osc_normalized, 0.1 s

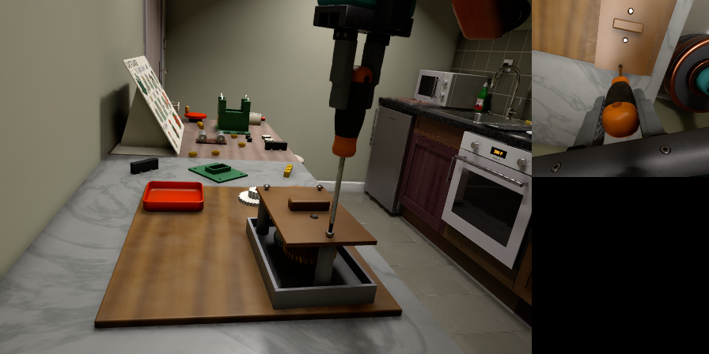R 685 58 290, 0 -1 -100, -79 -61 0, 33. Camera 775 509 334, 0 -95 -32, -100 -4 9

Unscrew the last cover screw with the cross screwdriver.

[0.002, -0.001, 0.031, 0.002, -0.010, 0.022, 0.57]
